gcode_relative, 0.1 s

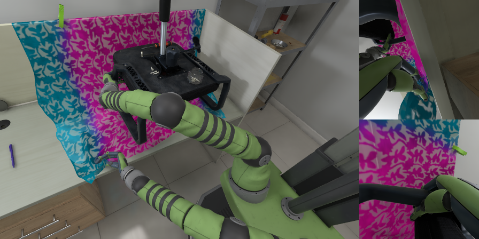R 379 -928 183, -73 -53 -43, 40 -85 36, 6, tips 18 29 149, 23 52 141, 6 47 140. L 619 -574 30, 84 -51 -21, 50 86 -11, 0, tips 19 -30 147, 23 -45 144, 8 -40 143. Camera 537 -123 785, -39 -52 -76, -87 49 11

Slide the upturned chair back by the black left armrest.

T1 G91 G1 X0.1 Y0.1 Z0.0 A0.0 B0.0 C0.0 S0.0
T2 G91 G1 X0.1 Y0.1 Z0.0
